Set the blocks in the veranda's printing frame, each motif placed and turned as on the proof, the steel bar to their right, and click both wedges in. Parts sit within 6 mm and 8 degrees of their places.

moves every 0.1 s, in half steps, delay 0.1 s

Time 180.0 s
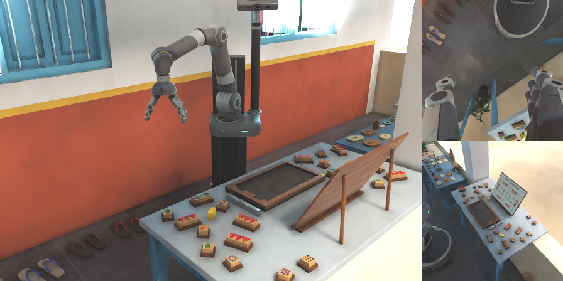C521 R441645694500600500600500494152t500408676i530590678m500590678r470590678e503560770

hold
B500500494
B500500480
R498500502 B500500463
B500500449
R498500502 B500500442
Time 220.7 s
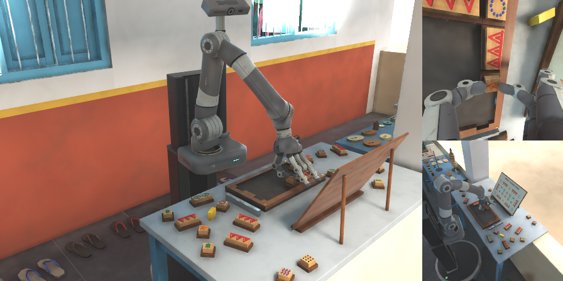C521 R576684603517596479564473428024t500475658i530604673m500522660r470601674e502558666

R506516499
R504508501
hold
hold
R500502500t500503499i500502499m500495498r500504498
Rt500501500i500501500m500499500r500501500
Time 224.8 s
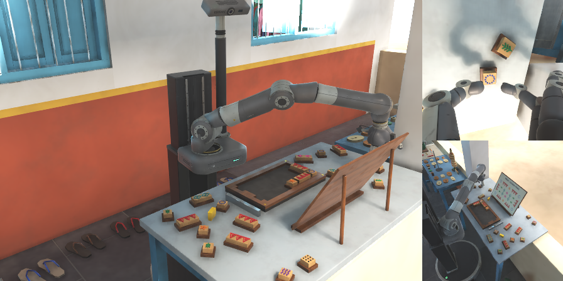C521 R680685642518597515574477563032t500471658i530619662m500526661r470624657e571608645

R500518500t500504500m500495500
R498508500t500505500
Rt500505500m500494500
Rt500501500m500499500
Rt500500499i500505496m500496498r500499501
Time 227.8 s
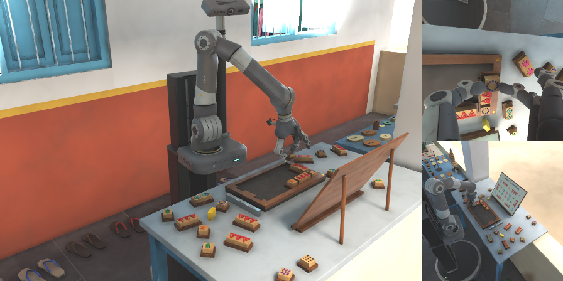C521 R582676648519597515573476563024t500474658i530595676m500522660r470595676e495557678

R496508499
hold
hold
hold
R502514498509500507500
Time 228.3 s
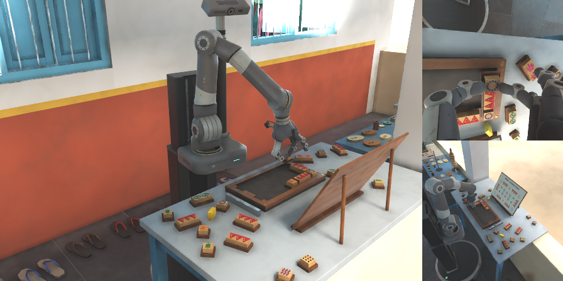C521 R580679649518597515573477564024t500474658i530595676m500522660r470595676e495557677

R504528497518500513500
R507528493517500508500
R503518496507500505500
R500508500502502502500
R502504498
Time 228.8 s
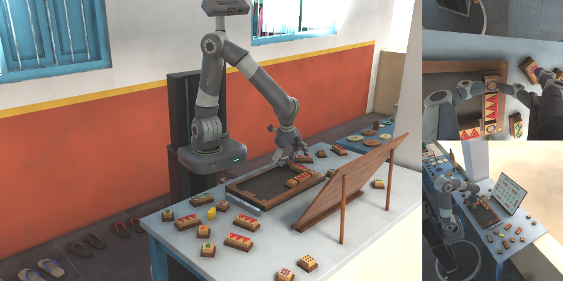C521 R580684648511596525575475561024t500474658i530595676m500522660r470595676e502558665

R500504498493500493500
R496506503485500488500
R497508508487500488500
R499512506493500493500
hold
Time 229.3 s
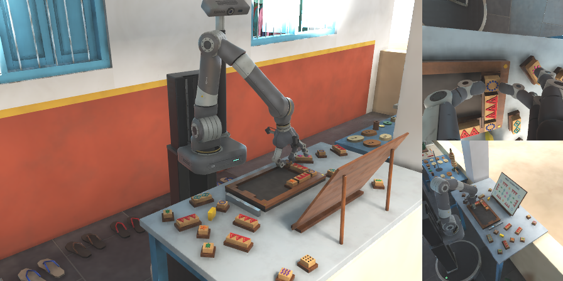C521 R580686649518597518574475563024t500474658i530595676m500522660r470595676e500557670

hold
hold
R500502500t500504498m500493497
Rt500501499m500497499
Rt500499500m500501500
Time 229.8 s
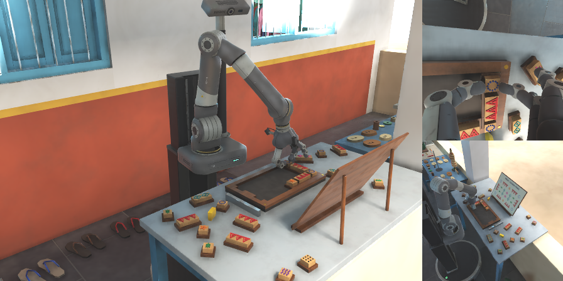C521 R580687649518597517574475563024t500474658i530595676m500522660r470595676e499557670

R500498500t500498500m500502500
R500486500t500496500m500504500
R502470502m500504500
R509458507t500498500i500510495r500510495
R520456513500502500500i500517491r500520489
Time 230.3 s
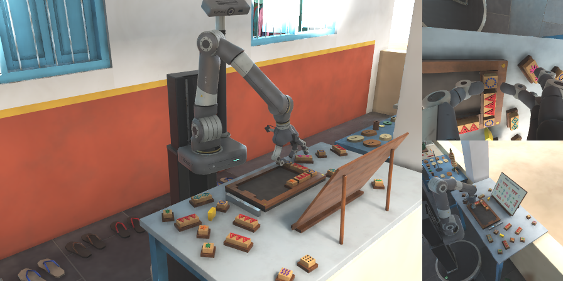C521 R581682649518597517574475563031t500471658i530595676m500526661r470595676e498557673

R537474523500506500500i500517491r500518490
R554492535500510500500i500516489r500516490
R570500548500512500500i500514490r500512491
R585500558500514500500i500511491r500510492
R596500563498516500500i500507494
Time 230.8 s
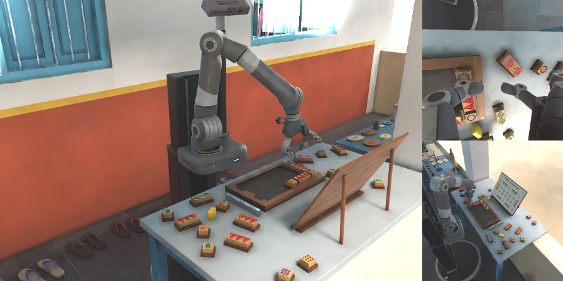C521 R595677659519597515579476556032t500471658i530620661m500526661r470619661e500557671

R602500568498516500500i500503497r500504497
R604500570500516498500
R604500570500518498500i500501499
R604500570500518498500
R604500570498516498500
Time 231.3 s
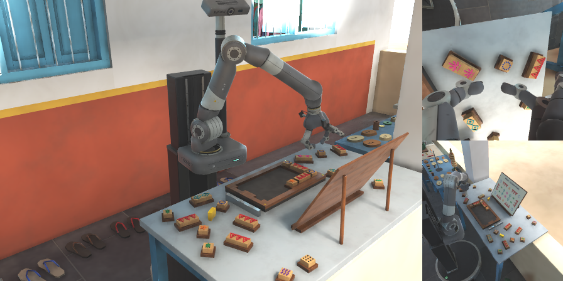C521 R624678677520597511588477542032t500471658i530624657m500526661r470625657e521563659

R600500566498516498500
R593500561498516498500
R576506551498514498500
R559514540501510496500
R541522526501506496500
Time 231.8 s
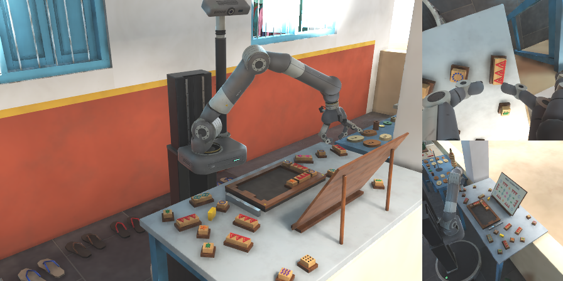C521 R648679694521598507593478529032t500471658i530624657m500526661r470625657e544574663

R524526515
R513520508500502498500
R504510501
hold
hold
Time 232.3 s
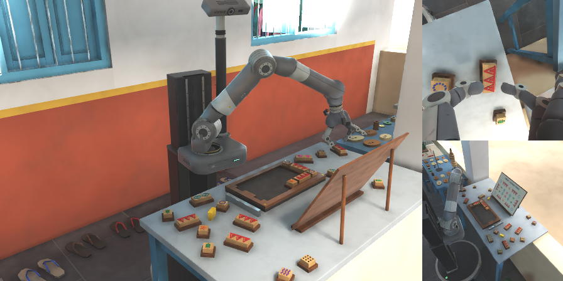C521 R653684697522597507594477527032t500471658i530624657m500526661r470625657e551579665

hold
hold
R498518500
R496536497
R498534498
R500520498t500504500m500495499
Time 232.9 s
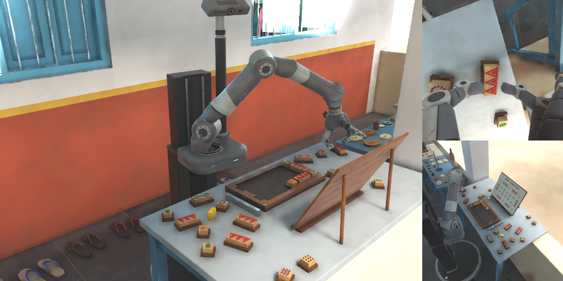C521 R653688697522597507594477527032t500471658i530624657m500526661r470625657e552579665

R498510500t500511500
Rt500510500m500495499
R500500500t500503500m500499500
Rt500498499i500499501m500496499
Rt500499498i500496504m500493497r500497503
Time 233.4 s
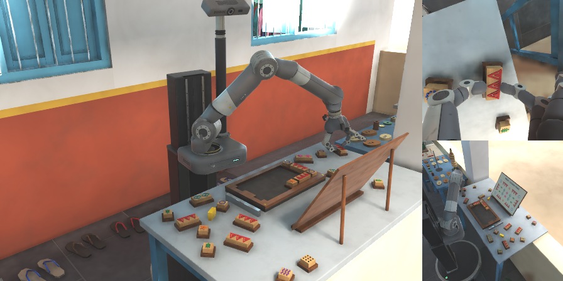C521 R653690696522597507593477527024t500477659i530624657m500525661r470625657e553580664

R500498500i500494505r500494505
R498484500t500502498i500492506m500494498r500494505
R498468498t500503498i500492506m500494498r500494505
R493450491498502500500t500504498i500492506m500494498r500492506
R486442482500504500500t500505498i500492505m500492497r500492506
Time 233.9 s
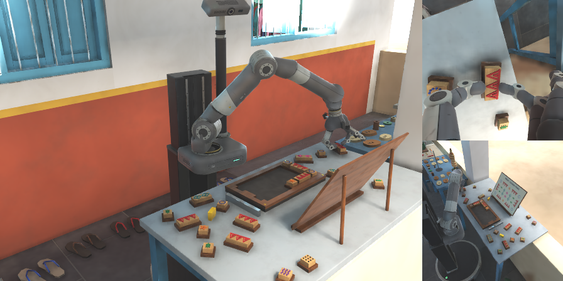C521 R653687696522597507593477527025t500474658i530616663m500522660r470619662e552579664

R472446468500510500500i500492505r500492506
R460458452500514500500t500506498i500492505m500491496r500492505
R445476440500520500500i500492504r500493504
R435494425500524502500i500492504
R429500416500526502500i500492504r500494503
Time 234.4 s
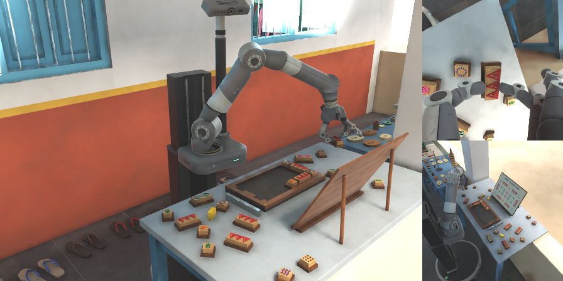C521 R644675686524597504596476516024t500474658i530605671m500522660r470606671e538570663

R425500409500528502500r500494503
R421498409500530502500i500496503r500493503
R421500409500528502500i500497502r500494503
R423500409500528500500
R423500409500530502500
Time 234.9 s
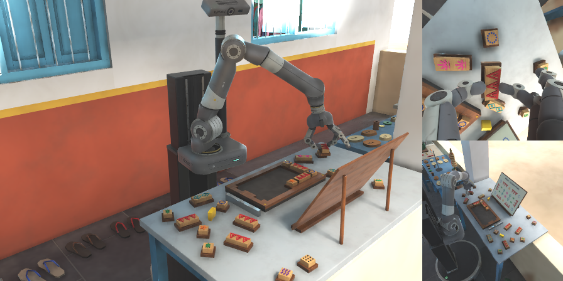C521 R623675661524597498597476490024t500474658i530597675m500522660r470598675e519562664

R421498411500528502500
R423500411500528502500
R423500409500528502500
R423500409500528502500
R423500409498530502500i500499500r500499500
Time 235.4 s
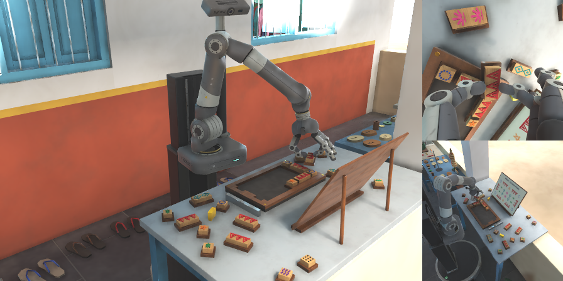C521 R601675636522597492590476464024t500474658i530596676m500522660r470596676e505558668

R423500409498530502500
R423500409500528502500
R423500409500528502500
R427498414500528502500
R432498420498526502500
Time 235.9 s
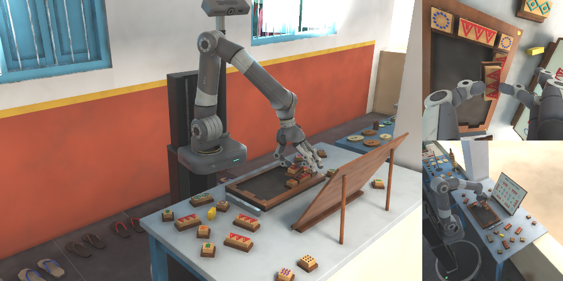C521 R579675610519597486577477440024t500474658i530594676m500522660r470595676e498557670

R444500434498520502500
R457502448500516502500
R471512464500512500500
R481520477498508500500
R491516491
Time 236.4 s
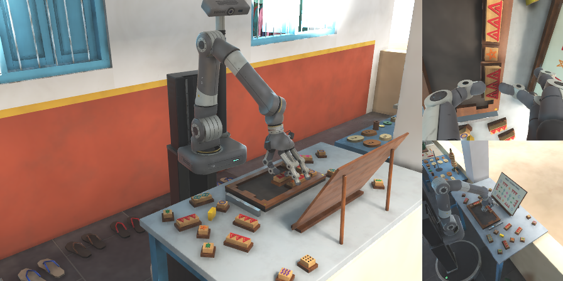C521 R565676593516597483564477427024t500474658i530594676m500522660r470595676e497557667

R498508498
hold
hold
R500500500
hold
R500502500
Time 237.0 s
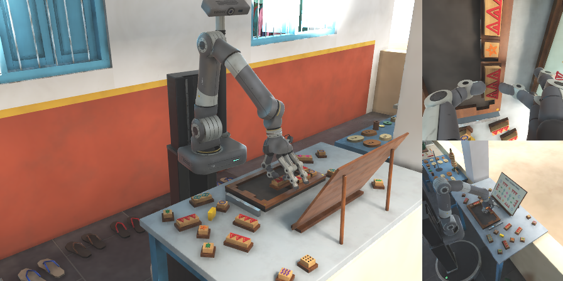C521 R564679592515597482563476426024t500474658i530594676m500522660r470595676e498557666

R500516500498500498500
R500530500
R498528500498500498500
R500520500
R502516500
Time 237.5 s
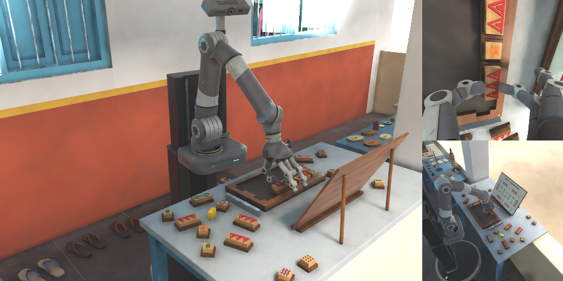C521 R564684592517597481563475427024t500474658i530594676m500522660r470595676e500558664

R504514499
R504508499
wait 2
R500502500t500504498m500493497
Rt500502499m500497499
Rt500499500m500501500
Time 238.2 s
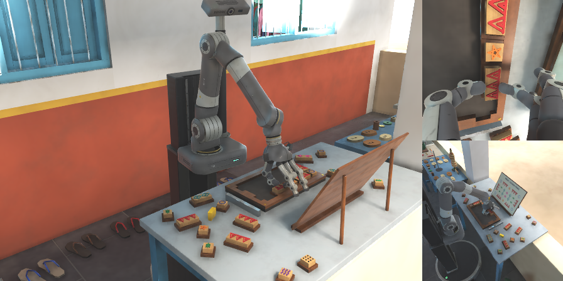C521 R564687592517597481563475427024t500474658i530594676m500522660r470595676e501558662

R500496500t500497500m500502500
R500484500t500496500m500504500
R502470500
R507460505500494500500i500513494m500503500r500512494
R519458511500488500500i500520489r500520489
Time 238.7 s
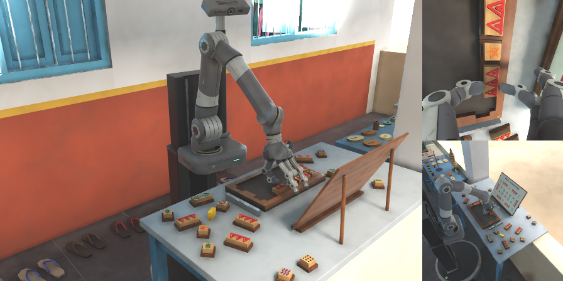C521 R565683592517597481563474427030t500471658i530594676m500525660r470595676e500558664

R534474521502478502500i500517490r500520488
R548492531502466502500t500501500i500516489r500517488
R565500539502454502500t500501500i500513490r500512491
R578500549503444504500r500509493
R589500556503438504500i500506495
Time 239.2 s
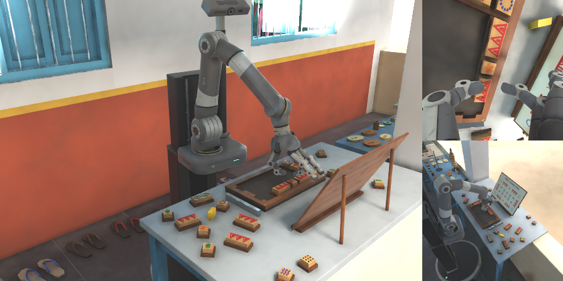C521 R576677599520597487581476446032t500471658i530619662m500527661r470620661e500558665

R595500559502436502500
R597500559502434502500
R597500559502434502500
R597500559500434502500r500501499
R595500561500434502500
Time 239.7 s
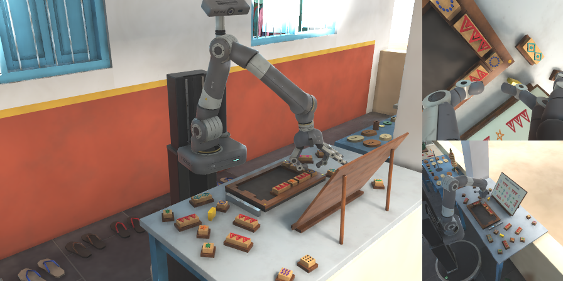C521 R602678615519598501598481504032t500472658i530625657m500527661r470624658e513561655

R595500561499436504500
R597500559497436504500
R599500560498434502500
R597500561498434502500
R597500561498436502500
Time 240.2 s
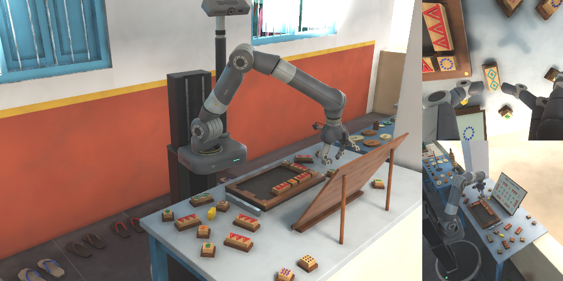C521 R629677633511599510576485563032t500471658i530625657m500527661r470623658e532571646

R597500561498436500500
R597500561496434499500
R595500561496434499500
R587502556496442499500
R578502549496448499500e578574551
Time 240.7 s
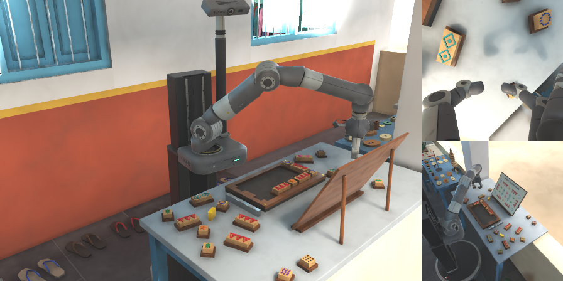C521 R656677650502599512523488597032t500472658i530625657m500527661r470623658e557590645

R567504543496454497500e569570558
R559508540496460497500
R543518526498472498500
R526528516498482498500
R513522506
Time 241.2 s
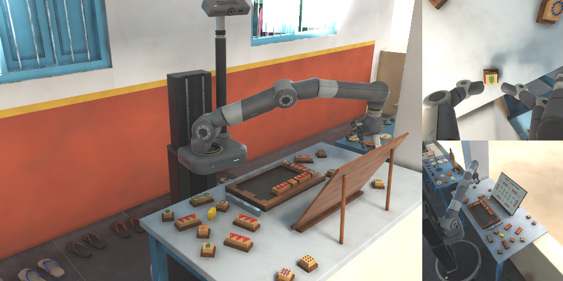C521 R673680661498600509482491598032t500472658i530625657m500527661r470623658e576611658

R506510501500498498500
R502504498
R500502498500500500500
R500500500
hold
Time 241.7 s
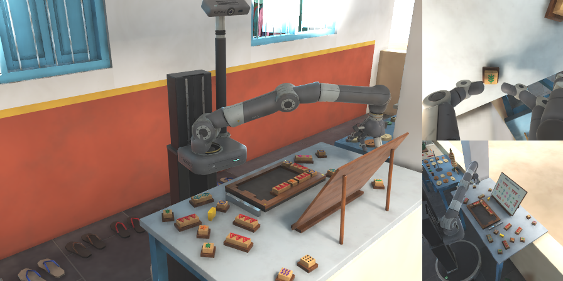C521 R675683662498600509478491597032t500472658i530625657m500527661r470623658e578615659

hold
hold
R498518500
R496536499
R498532500
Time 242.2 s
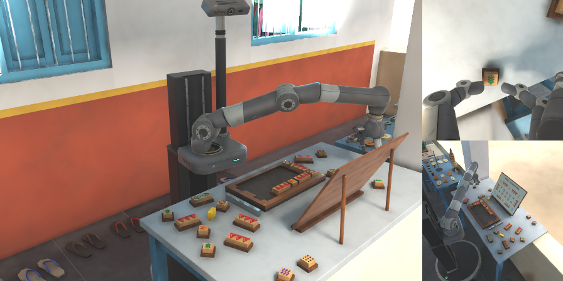C521 R675686662498600509478491597032t500472658i530625657m500527661r470623658e578615659

R500518500t500504500m500495499
R500508500t500510500
R500504500t500504500m500495499
Rt500498500m500499500
Rt500498499i500499501m500496499r500501499
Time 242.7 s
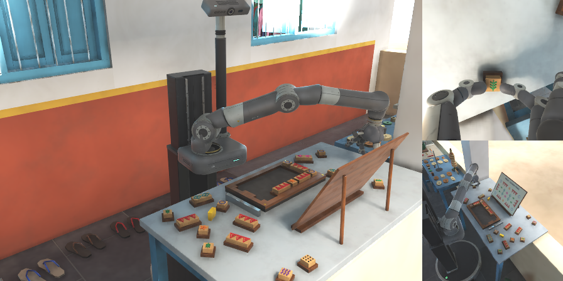C521 R675690662498600509478491597025t500475658i530625657m500524660r470623658e578615657

Rt500500498i500495504m500495498r500498502
R500496500t500502499i500493506r500496504
R500484498t500503499i500493506m500496499r500495504
R498470498i500492506m500496499r500496504
R490452497500508500500t500504499i500493505m500495498r500495503
R479440491500518500500i500493505m500494498r500494504
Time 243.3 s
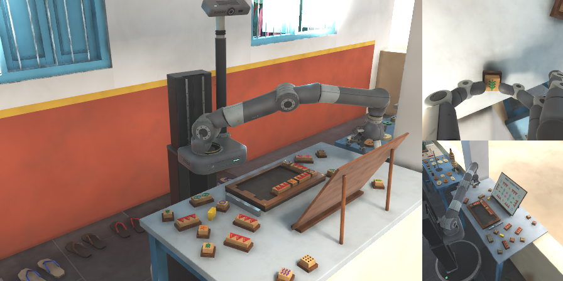C521 R675685662498600509479491597024t500475657i530615665m500521660r470618663e577614658

R460446483500532500500t500505498i500492505m500493497
R443460476500546500500i500492505m500492497r500499501
R431478471500556500500t500506498i500492505m500491497r500501499
R428492468500562500500i500492505
R420498465502568502500i500493504m500491496r500499500
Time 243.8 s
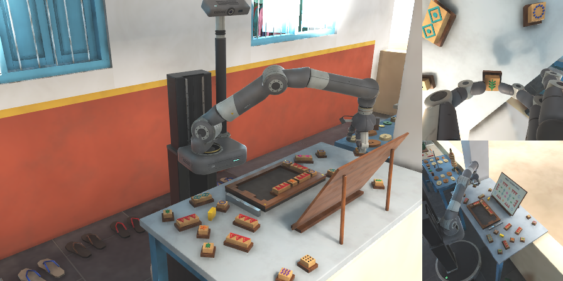C521 R661675656502600508519492598023t500475658i530605672m500521660r470609670e564594653

R406498461502578502500r500496502
R395498458500588500500r500493504
R389498455500592500500i500497501r500493504
R389500455502592502500r500493503
R391500453502594502500
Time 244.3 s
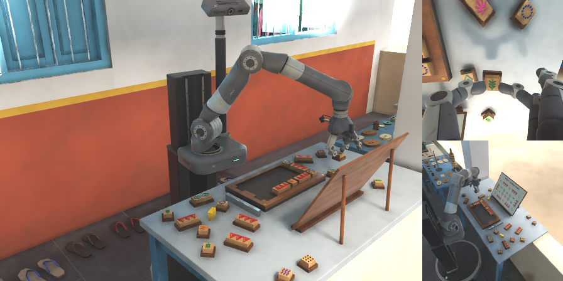C521 R633675645509600504584490553022t500475658i530598675m500521660r470602673e539572655

R391500455500594502500i500498501r500496502
R391498457500592502500i500498501r500496502
R393498455502590502500
R399500456502586502500
R408500462499578504500
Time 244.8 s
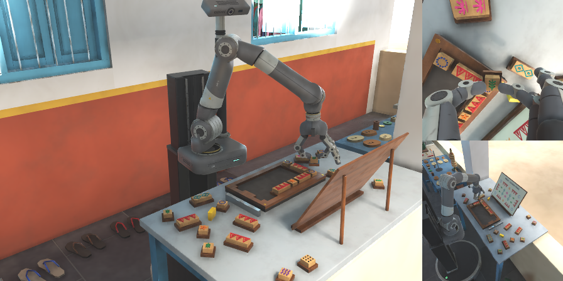C521 R603675632509600497594490466022t500475658i530595676m500521660r470596676e516561663

R425500470499566504500
R445504476500550502500
R464514483500532502500
R479518489500516502500
R492514497500506502500
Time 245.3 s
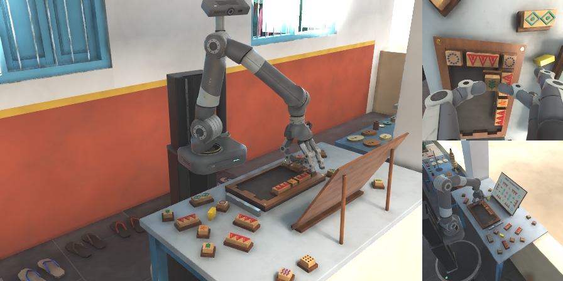C521 R587677625506600494566491426022t500475658i530595676m500521660r470595676e506558667

R498506500500502502500
hold
hold
R500516500505500507500
R500530500513502512500
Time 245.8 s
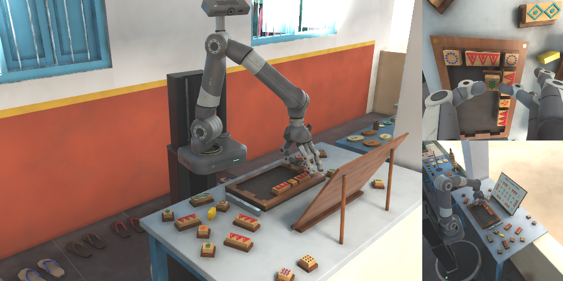C521 R586679625505600494565492424022t500476658i530595676m500520660r470595676e506558667

R502530498
R500520500
R500512500
R506512499
R506510497
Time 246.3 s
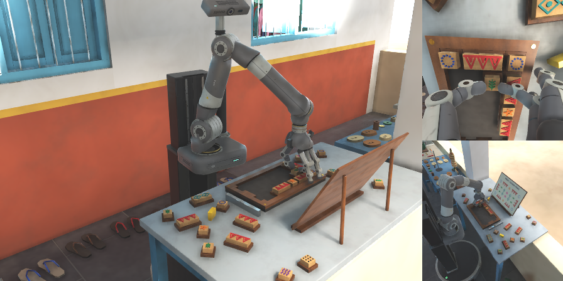C521 R586685625500600499564499423021t500476658i530595676m500520660r470595676e513560663

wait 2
Rt500503498m500496498
R500502500t500501500m500499500
R500500500t500498500m500502500
R500498500t500497500m500503500
R500486500t500495500m500505500
